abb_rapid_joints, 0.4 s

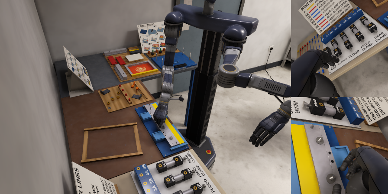R joints -22 15 -15 83 -6 -62 18, 475 42 60, 0 0 -100, 93 36 0, 17, tips 17 24 106, 17 70 108, 6 43 74, -10 40 66, -22 40 59. L joints 26 87 90 72 -54 -107 -115, 401 560 273, 0 0 -100, -92 38 0, 96, tips 15 12 123, 21 -106 124, 4 -106 125, -13 -107 122, -28 -104 102. Torso joints 734. Base. Camera 1257 632 1014, -58 -55 -60, -68 73 -1
T_ROB_R: MoveAbsJ [-21.6,15.1,-15.1,82.9,-6.4,-61.6,17.7], vmax, fine, tool0;
T_ROB_R: g_MoveTo 17.2;
T_ROB_R: Set_thumb [16.9,24.1,106.3];
T_ROB_R: Set_index [16.9,69.5,108.1];
T_ROB_R: Set_middle [6.3,43.0,73.6];
T_ROB_R: Set_ring [-9.7,40.3,65.7];
T_ROB_R: Set_little [-21.5,39.5,58.8];
T_ROB_L: MoveAbsJ [25.6,86.7,90.1,71.8,-54.1,-106.7,-115.4], vmax, fine, tool0;
T_ROB_L: g_MoveTo 96.0;
T_ROB_L: Set_thumb [15.1,12.0,123.1];
T_ROB_L: Set_index [21.1,-105.7,124.2];
T_ROB_L: Set_middle [4.0,-106.2,125.3];
T_ROB_L: Set_ring [-12.5,-106.9,121.5];
T_ROB_L: Set_little [-28.1,-104.4,102.2];
Set_torso [733.7];
Set_base [0.0,0.0,0.0];

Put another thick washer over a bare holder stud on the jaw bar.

T_ROB_R: MoveAbsJ [-10.6,11.9,-9.5,92.0,2.7,-66.7,-0.6], vmax, fine, tool0;
T_ROB_R: Set_thumb [16.6,24.2,106.4];
T_ROB_R: Set_index [16.8,69.6,108.1];
T_ROB_R: Set_middle [6.3,44.0,74.6];
T_ROB_R: Set_ring [-9.7,40.4,66.2];
T_ROB_R: Set_little [-21.8,39.6,58.5];
Set_base [0.1,0.0,0.0];
